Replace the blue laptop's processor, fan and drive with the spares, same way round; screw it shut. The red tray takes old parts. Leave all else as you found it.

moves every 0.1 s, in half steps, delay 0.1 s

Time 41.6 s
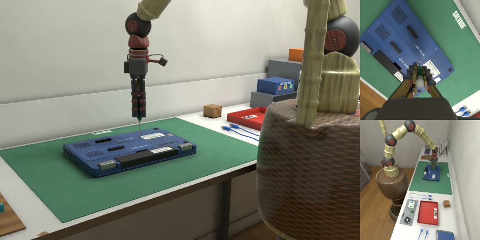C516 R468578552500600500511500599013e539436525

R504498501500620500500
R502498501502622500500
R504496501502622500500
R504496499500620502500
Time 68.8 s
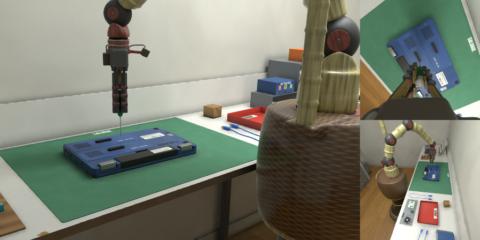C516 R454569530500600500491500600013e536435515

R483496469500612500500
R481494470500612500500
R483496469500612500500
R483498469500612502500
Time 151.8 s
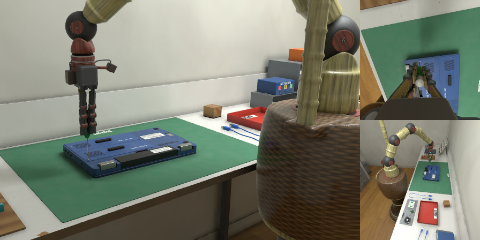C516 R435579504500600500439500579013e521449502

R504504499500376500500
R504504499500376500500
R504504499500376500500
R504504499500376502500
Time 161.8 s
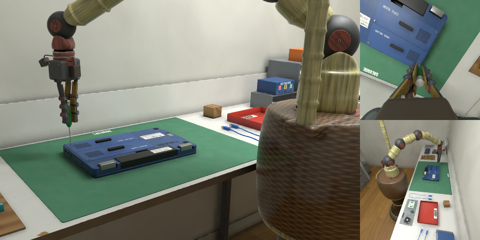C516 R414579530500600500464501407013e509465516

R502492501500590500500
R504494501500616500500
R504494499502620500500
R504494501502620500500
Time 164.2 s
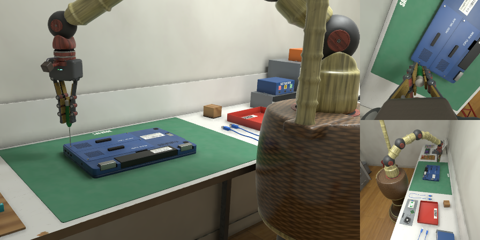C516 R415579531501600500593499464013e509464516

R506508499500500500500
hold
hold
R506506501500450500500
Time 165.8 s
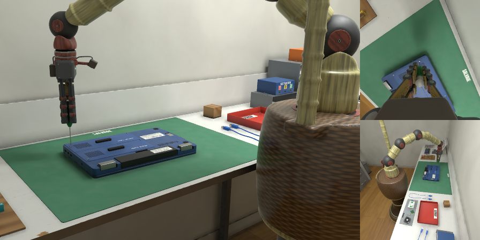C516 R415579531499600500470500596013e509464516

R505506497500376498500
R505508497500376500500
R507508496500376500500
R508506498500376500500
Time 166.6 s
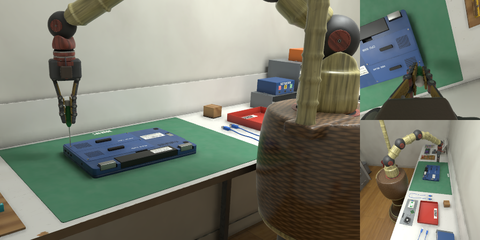C516 R414579531500600500411500455013e509465516

R508506498500384500500
R506500499500424500500
R504492499500476498500
R504492501500540500500
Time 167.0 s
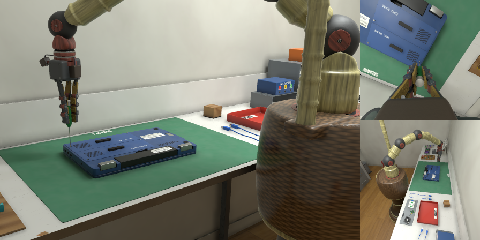C516 R414579531500600500464500407013e509464516

R502492501500590500500
R504494501500616500500
R504494501502620500500
R504496501502620500500
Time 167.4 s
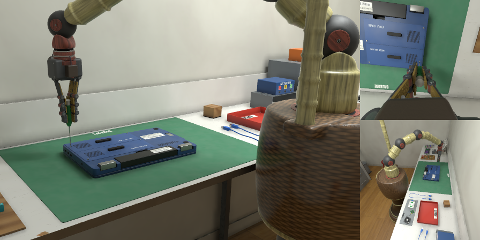C516 R414578531500600500423500436013e509464516

R502496501502620500500
R502496501500622500500
R504496501500622500500
R506496501500620502500
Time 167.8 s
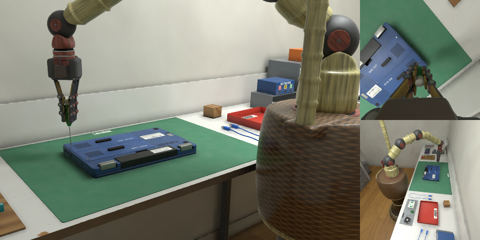C516 R414578531500600500402500518013e509464516

R506496501502620500500
R504496499502620500500
R504496499500620500500
R504496499500622500500
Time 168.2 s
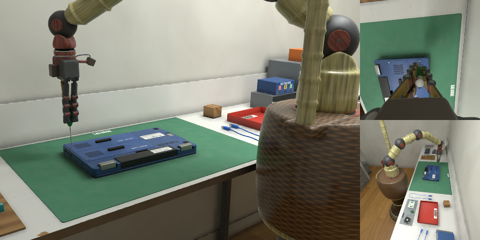C516 R414578531500600500450500586013e509464516

R506496501500622500500
R506496499502620500500
R506496499502620501500
R503494497500620502500
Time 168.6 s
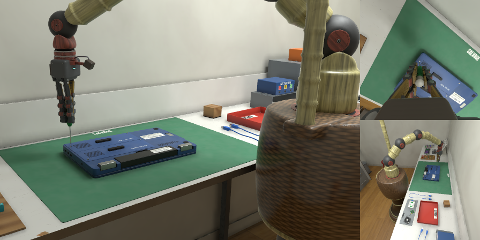C516 R415578531501600500533500594013e509464516

R504494499500622502500
R504496499500622500500
R503496497500620500500
R501496498500620500500
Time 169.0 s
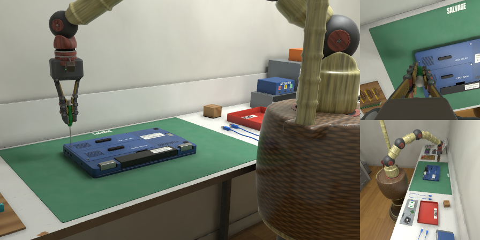C516 R415578531500600500594500535013e510463516

R501496498500612500500
R504502499500574500500
R506508499
hold
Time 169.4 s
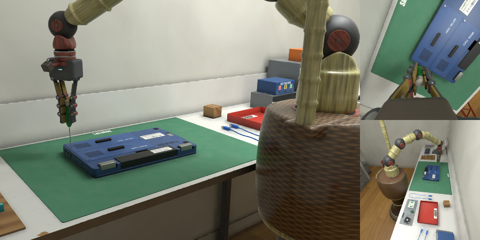C516 R415578531500600500594499467013e509464516

hold
R506508499
hold
R506506501500492500500
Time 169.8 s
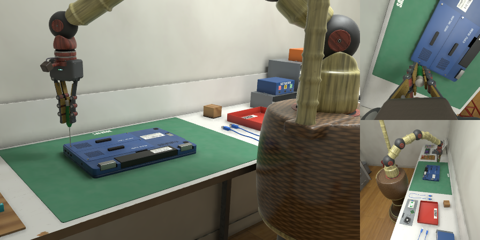C516 R415579531500600500592500461013e509464516

R506506501500452500500
R506506501500406500500
R506506501500382500500
R506506501500378500500
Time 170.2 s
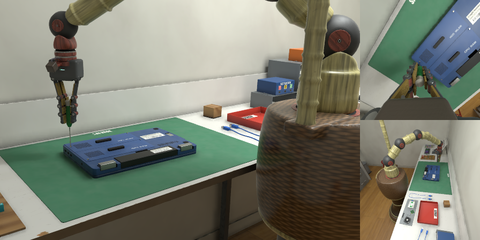C516 R415579531500600500600500492013e509464516

R506506501500376500500
R504508501500376500500
R504506501500376500500
R504506501500376500500
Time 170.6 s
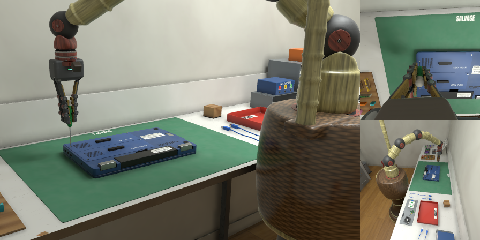C516 R415579531500600500571500571013e509464516

R504506501500376500500
R504506499500376500500
R504506499500378500500
R504506499500378500500
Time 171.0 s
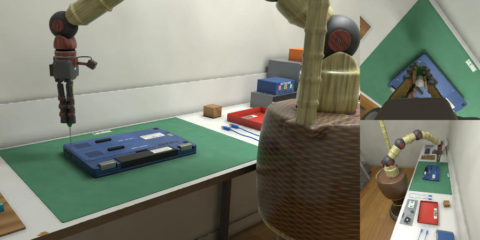C516 R415579531500600500491500600013e509464516

R503506497500376500500
R505506497500376500500
R505506497500376500500
R505506497500376500500
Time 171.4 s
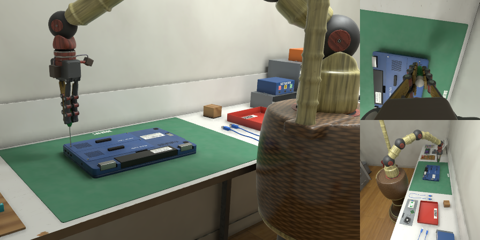C516 R414579531500600500419500558013e509464516

R505506497500376498500
R505506497500376498500
R507506496500376500500
R508506498498376500500
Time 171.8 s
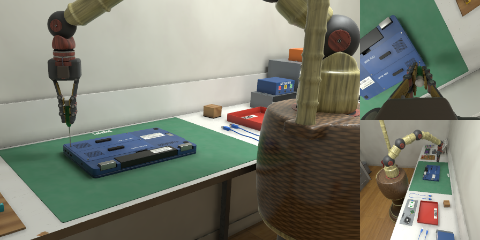C516 R414579531500600500403500475013e509465516

R508506498498376500500
R508506498500384498500
R506500499500426500500
R506492499500476500500
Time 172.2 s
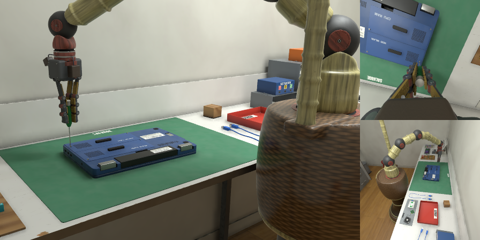C516 R414579531500600500455500411013e509464516

R504492501500540500500
R502492501502590500500
R502494501502616500500
R504494499500620500500
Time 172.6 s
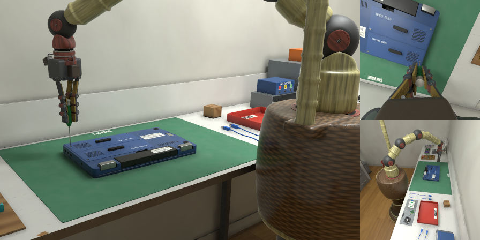C516 R414578531500600500447500415013e509464516

R504496501500620500500
R504496501500620500500
R504496501502620500500
R504496501502622500500
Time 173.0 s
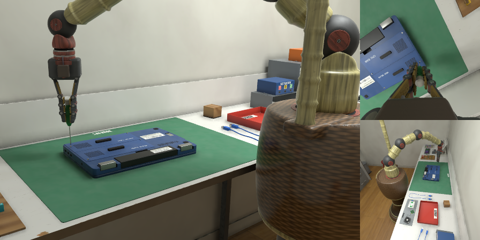C516 R414578531500600500400500496013e509464516

R504496501500622500500
R504496501500620500500
R504496501500620500500
R506496501502620500500
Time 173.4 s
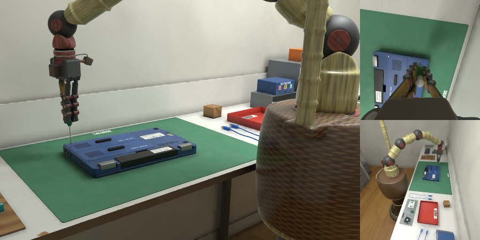C516 R414578531500600500432500574013e509464516

R506496499502622500500
R506496499500622502500
R504496499500620502500
R504496499500620500500
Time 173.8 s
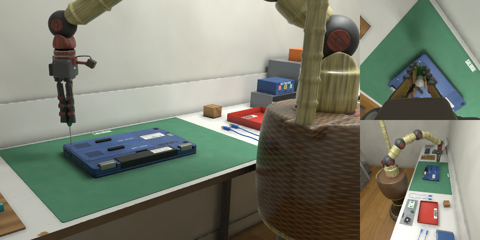C516 R415578531500600500513500599013e509463516

R503494497500620500500
R503496497500620500500
R503496497502622500500
R504496499502622500500
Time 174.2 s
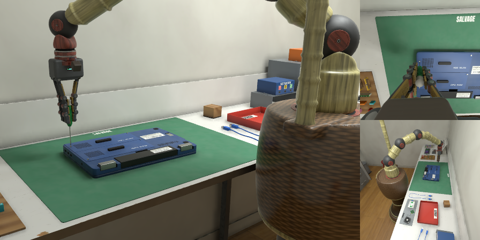C516 R415578531500600500583500555013e509463516

R503496497500620502500
R504496499500612502500
R506502499500572500500
R506506499500530500500
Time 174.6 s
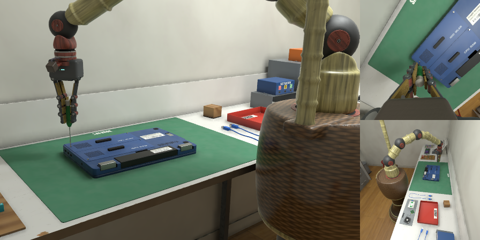C516 R415578531500600500596500474013e510463516

R506506499
hold
hold
R504506499500450498500
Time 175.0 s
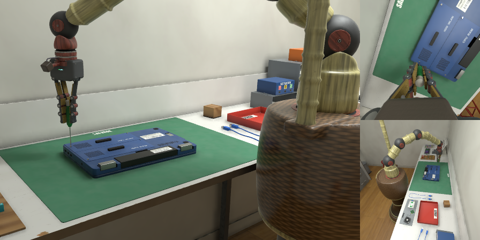C516 R415579531500600500592500461013e509463516

R504506501500402500500
R506506501500378500500
R506506501498378500500
R504506501498376500500
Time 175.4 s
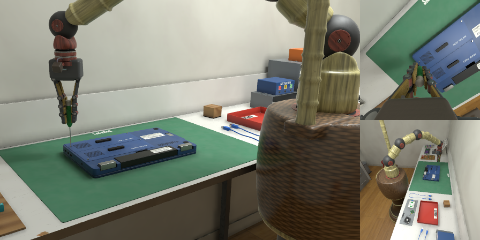C516 R415579531500600500599500514013e509464516

R504506501498376499500
R504506499500376500500
R504506499500376500500
R506506499500376500500
